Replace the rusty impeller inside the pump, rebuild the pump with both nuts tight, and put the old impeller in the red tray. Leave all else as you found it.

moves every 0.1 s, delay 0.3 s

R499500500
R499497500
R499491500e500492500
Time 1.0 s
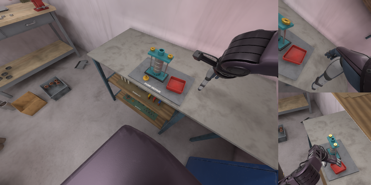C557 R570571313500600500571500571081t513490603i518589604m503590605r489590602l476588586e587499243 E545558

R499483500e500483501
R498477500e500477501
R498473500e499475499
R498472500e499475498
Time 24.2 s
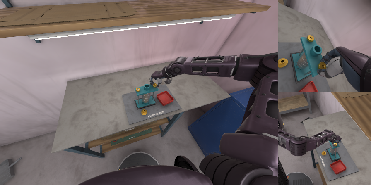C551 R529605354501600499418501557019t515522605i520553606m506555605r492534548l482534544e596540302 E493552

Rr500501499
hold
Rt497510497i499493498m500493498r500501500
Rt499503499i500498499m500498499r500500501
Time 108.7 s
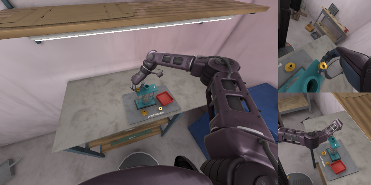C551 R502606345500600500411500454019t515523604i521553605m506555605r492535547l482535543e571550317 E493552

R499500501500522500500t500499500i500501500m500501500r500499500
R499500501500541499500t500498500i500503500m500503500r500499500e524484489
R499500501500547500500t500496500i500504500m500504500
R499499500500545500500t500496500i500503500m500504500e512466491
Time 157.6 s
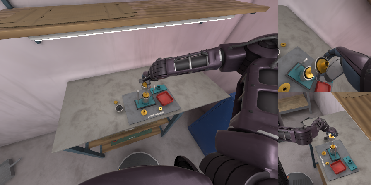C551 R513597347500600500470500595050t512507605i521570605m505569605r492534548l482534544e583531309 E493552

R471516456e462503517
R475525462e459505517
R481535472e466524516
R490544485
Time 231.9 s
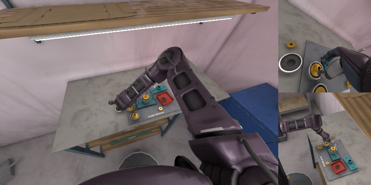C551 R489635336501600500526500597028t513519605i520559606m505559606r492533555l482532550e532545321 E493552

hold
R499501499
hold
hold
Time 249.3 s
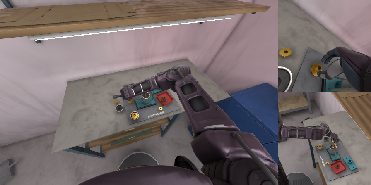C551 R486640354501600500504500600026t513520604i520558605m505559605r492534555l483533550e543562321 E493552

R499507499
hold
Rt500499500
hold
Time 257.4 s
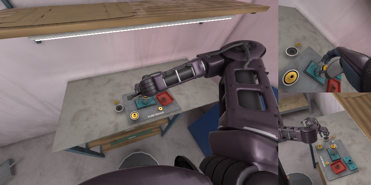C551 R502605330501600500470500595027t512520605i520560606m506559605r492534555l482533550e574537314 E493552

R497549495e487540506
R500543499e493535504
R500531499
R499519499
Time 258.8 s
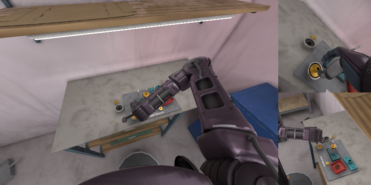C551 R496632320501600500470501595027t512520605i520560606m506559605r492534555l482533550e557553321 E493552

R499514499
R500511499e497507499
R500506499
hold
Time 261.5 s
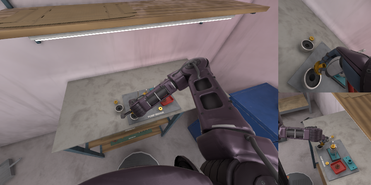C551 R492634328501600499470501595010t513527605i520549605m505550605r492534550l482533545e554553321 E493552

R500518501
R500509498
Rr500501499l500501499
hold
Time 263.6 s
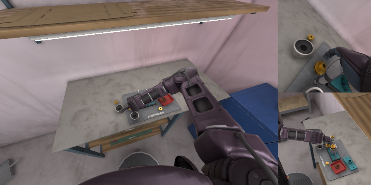C551 R488646338501600499470501595067t512499605i520579605m505579605r492534555l482533550e551563320 E493552

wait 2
R499499499
R499495499
R499488499
R500477497
R502470493
R508476478e510484500
R514487465e512492499
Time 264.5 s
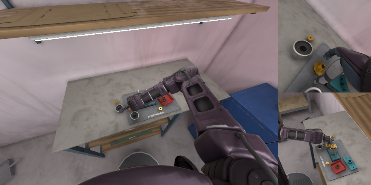C551 R488644338501600500470501595067t512499605i520579605m505579605r492534555l482533550e552562321 E493552

R515495460e511502498
R514501464e508507498
R509505476
R504508488
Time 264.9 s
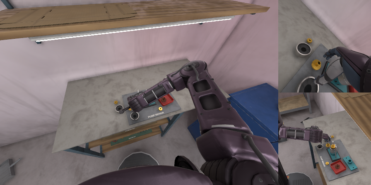C551 R491635331500600500469500595067t512499605i520579605m505579605r492534555l482533550e556556321 E493552

hold
R499503498
hold
R499500499
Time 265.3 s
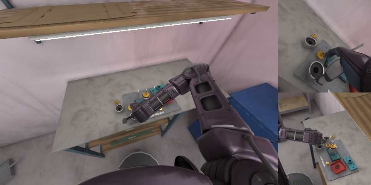C551 R496636320500600500470500595068t512499605i520579605m505579605r492534555l482533550e558559320 E493552

hold
hold
R499504499
R500508499
R500513499
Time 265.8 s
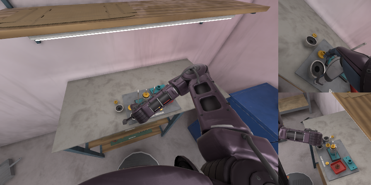C551 R496637320501600500470501595068t512499605i520579605m505579605r492534555l482533550e558560320 E493552

R500515499
R499514499
R499511499
R498506499
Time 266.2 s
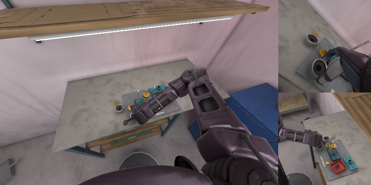C551 R496641320501600500470501595068t512499605i520579605m505579605r492534555l482533550e558562320 E493552

hold
hold
hold
Rt500504500i500494500m500495500
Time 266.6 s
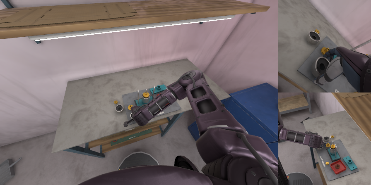C551 R496644320501600499469501595068t512499605i520579605m505579605r492534555l482533550e558566319 E493552

hold
Ri500494500m500495500
Rt500503500i500494500m500495500
Rt500503500i500494500m500495500
Rt500503500i500499500m500495500
Rt500499500m500498500
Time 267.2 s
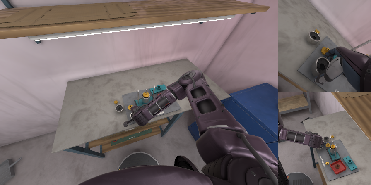C551 R496644320501600500470501595059t512503605i520573605m505574605r492534555l482533550e558566319 E493552

Rt500507500i500496500m500497500l500500499
Rt501516500i499491500m500494499r500500497l500500498
Rt501523498i499489499m500491498
R499496499m500491498l500500498
R499490499t501522498i499488499m500489498r499500498l501500498e500491502
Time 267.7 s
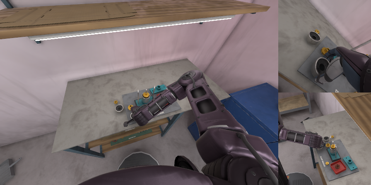C551 R496644320501600500470501595054t512504605i520570605m505570605r492534555l482533550e558566319 E493552

R499478500r499500498e501482503
R499465499r500500498l500500498e503474503
R499453499r500500498l500500498e506467502
R499447499
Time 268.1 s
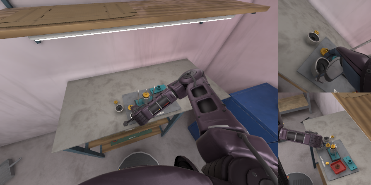C551 R496642320501600499470501595051t512506605i520569605m505570605r492534552l483533547e558564319 E493552

R499444500m500490498r500501498l500501498e501445500
R500444501e503446495
R504450509e515457490
R514461522e532470485
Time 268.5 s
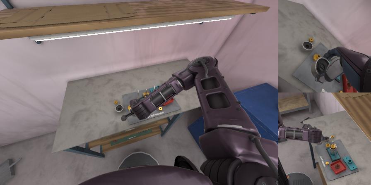C551 R496623320500600500470501595051t512505605i520569606m505570605r492534549l482533545e560552320 E493552

R523468536t502522497r500501499l500501499e538477482
R527477542e537484481
R528480544e532488481
R527481543e526491483
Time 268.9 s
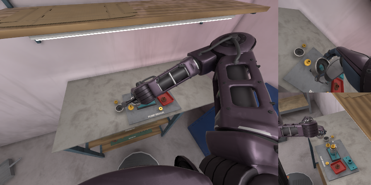C551 R500604327501600500469501595051t512505605i520569606m505570605r492535548l482534544e567533317 E493552

R523491537e518498489
R516509526
R509520514
R503519505
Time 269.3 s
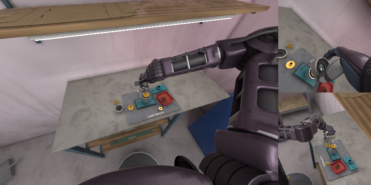C551 R512595345500600499469501595051t513505605i520569606m505570605r492536547l482535543e580527309 E493552

R500512500501500500500
hold
R499501498
hold
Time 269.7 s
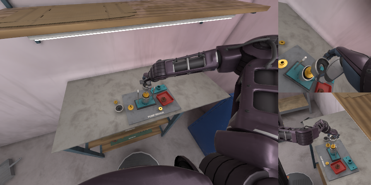C551 R515602350500600499469501595051t513505605i520569606m505570605r492536547l482535543e582532309 E493552

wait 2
R498503498
R497509497
R497518498
R498526499
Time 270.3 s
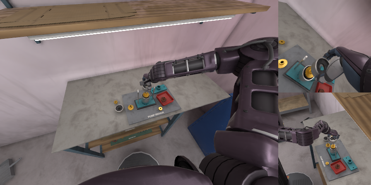C551 R515603350500600500469500595051t513505605i520569606m505570605r492536547l482535543e582533309 E493552

R499526499e496515505
R500522498e496512504
R500517498
R499514498
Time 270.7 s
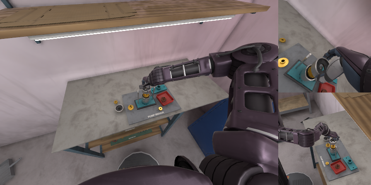C551 R515611350500600500469500595051t513505605i520569606m505570605r492536547l482535543e581538311 E493552

R499511499
R499508499
R499505499
hold
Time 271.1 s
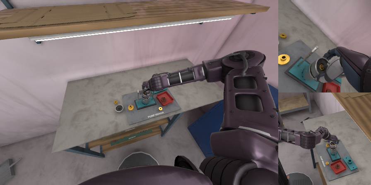C551 R515619350500600500469500595051t513505605i520569606m505570605r492536547l482535543e580543313 E493552

hold
hold
hold
Rt501511499i499494499m500495499
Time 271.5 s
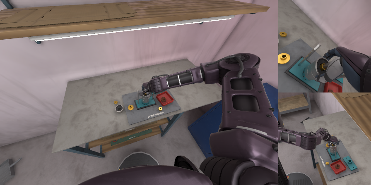C551 R515622350500600500469500595051t513506605i520569606m505570605r492536547l482535543e580545313 E493552

Rt501500500i500499500m500499500
Rt500498500i500502500m500502500
Rt500496500i500504500m500504500
Rt500494500i500510500m500509500r500500501l500500501
Rt500495500r500499504l500500503
R499494499t500499500i500505500r500499503l500499502
R498486499m500501500r500499505l501498504
R492475496500499500500r500499504l500499503
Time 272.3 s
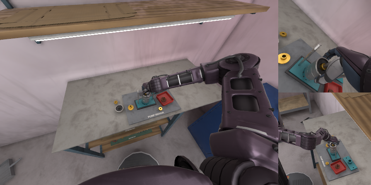C551 R515622350500600500469500595062t513500604i520574606m505575605r492536548l482535543e580545313 E493552

R483468492500497500500r500499504e494476500
R469471486500494500500l500500501
R457478482500492500500l501499502
R451483480500491500500
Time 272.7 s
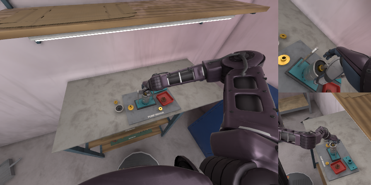C551 R514617350500600500469500595068t513499604i520579606m505579605r492534553l482533547e580542312 E493552

R453489480500492500500e466490511
R465510484500494500500
R478533489500496500500
R490548495
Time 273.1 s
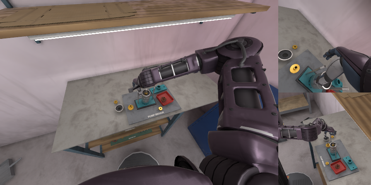C551 R498606343500600500459500591068t512499604i520579606m505579605r492534555l482533550e570535316 E493552

R497552498500499500500e491540506
R500550499e493536503
R499544498e493531501
R499531498
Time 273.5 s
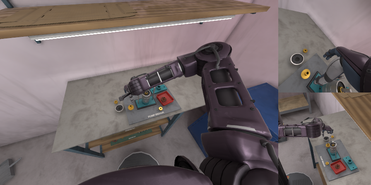C551 R488617339501600500454500589068t512499604i520579606m505579605r492534555l482532550e560543320 E493552

R499517499
R499509499
R499503499
hold
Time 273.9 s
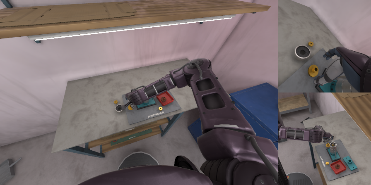C551 R488635338501600500453501588067t512499604i520579606m505579605r492534555l482532550e557555321 E493552

hold
hold
R499500499t500513500i500489500m500488500
R499501499
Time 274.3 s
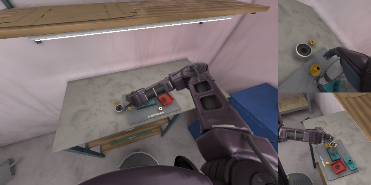C551 R488638338501600500453500588067t512499604i520579606m505579605r492534555l482532550e557558321 E493552

R499502499t500512500i500490500m500488500
R499503499t500511500i500489500m500489500
R499503499t500502500i500498500m500498500
R499502499t501509499i499495499m500495499r500501498l500501499
R499502499t500503500i500496500m500497500r499500500l500501500
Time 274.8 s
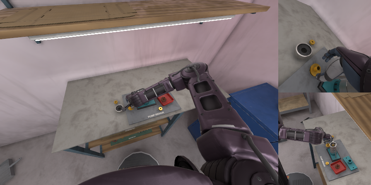C551 R488638338501600500453500588044t513511604i520569606m505567605r492534555l482532550e557558320 E493552

R499504499t500501500i500497500m500499500r500500501
R499508499t500506499i500495499m500496499r500500501
R499511498t500499500i500499500m500499500
R499512498t500507499i500496499m500496499r500500499
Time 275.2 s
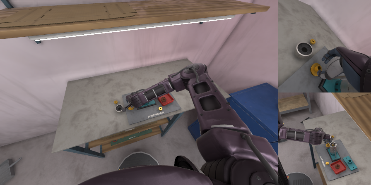C551 R488639338501600500453500588029t513519604i520562605m505560605r492534554l482533549e557559320 E493552

R499511499t500498501i500501501m500501501r499500500l500499500
R499507499i500501500r500500501
Rr500500501
hold
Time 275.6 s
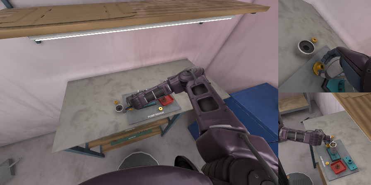C551 R488643338501600500453500588024t513521604i520558605m505558605r492534555l482533550e556563320 E493552

hold
Rt500507500i500496501m500494500
hold
Ri500495500m500494500
Rt500506499i500493499m500494499
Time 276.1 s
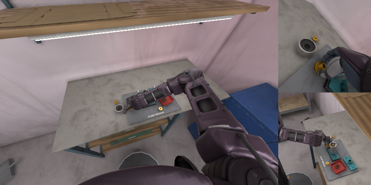C551 R488645338501600500453500588026t513520605i520559605m505559606r492534556l482532550e556564320 E493552

Rt500506499i500493499m500494499
Rt500501500i500494500m500499500
Rt500503499i499500500m500498499
Rt500508497i499499499m500496498r500500499
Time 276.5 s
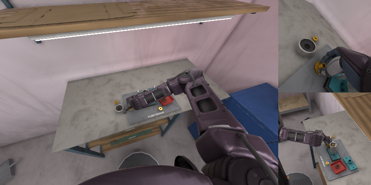C551 R488645338501600500453500588013t513527605i520552605m505552606r492534556l482532550e556564320 E493552

Rt501513496i499497498m500494497r500500497l501500498
Rt501510497m500495498
R499496499l501500498
R499490499r500500498l501500498
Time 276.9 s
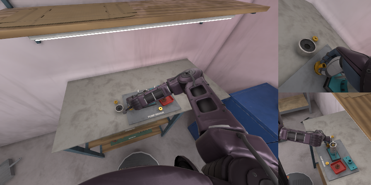C551 R488645338501600500453500588012t513527604i520551605m506552606r492534555l482532550e556564320 E493552

R499479499m499494498r500500498e503484502
R499467499t500510497r500500498l500500498e503473503
R499456499r500500498l500500498e504463503
R499448499t501512496i499495498m500494497r500500498
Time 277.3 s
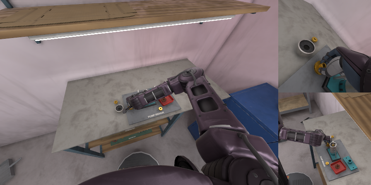C551 R488643338501600500453500588011t513527604i520551605m506552606r492534552l483533547e556563320 E493552

R499445499m500493497r500500498l500501498
R499444499r500501498
R499445499e507458494
R501446500l500501499e507457491
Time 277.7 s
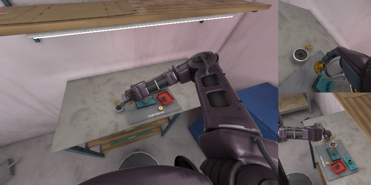C551 R488622338500600500453500588011t513528604i520551605m505551606r492533550l483533545e558548321 E493552

R511456505500502500500
R529474512500506500500r499501499
R543489518500508500500
R549499520500509500500
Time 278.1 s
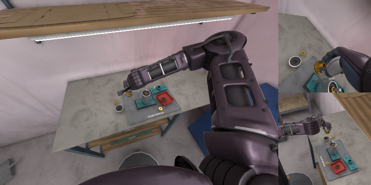C551 R489602339500600500453500589011t513528604i520551605m505551606r492534548l482534543e562532318 E493552

R545505519500508500500e532504486
R537510516500507499500
R523513510500505499500
R509514503
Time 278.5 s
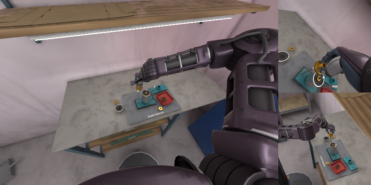C551 R506598346500600500464500593011t513528604i520551605m505551606r491535548l482534543e575529312 E493552

R501510500
hold
R499501499
hold
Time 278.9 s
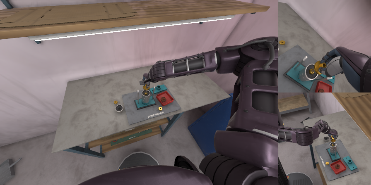C551 R515603350500600499469501595011t513528604i520551605m505551606r491535548l482534543e582533309 E493552

hold
Rt500511497r500501499l500501500
hold
hold
R499501497
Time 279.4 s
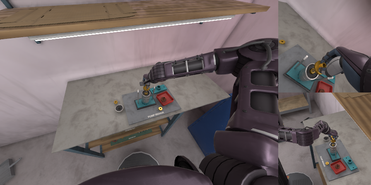C551 R515604350500600500469500595011t513528604i520551605m505551606r491535548l482534543e582534310 E493552

R500504496
R500506497
R499507498
R499507499
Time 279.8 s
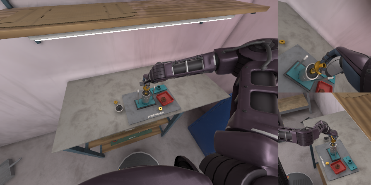C551 R515604350501600500469500595011t513528604i520550605m505551606r491536547l482535543e582534310 E493552

R499507499
R499508499
R499508499
hold
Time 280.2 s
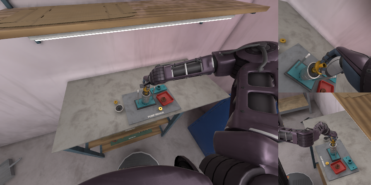C551 R515607350500600500469500595011t513528604i520550605m505551605r491536547l482535543e582536310 E493552

R500505499
hold
hold
R500510499
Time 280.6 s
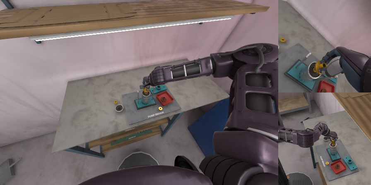C551 R515609350500600500469500595010t513528605i520550604m505551605r491536547l482535543e582537311 E493552

R500515499
R500518499
R500519499e497509503
R500519499e497509503
R500517499e499509502
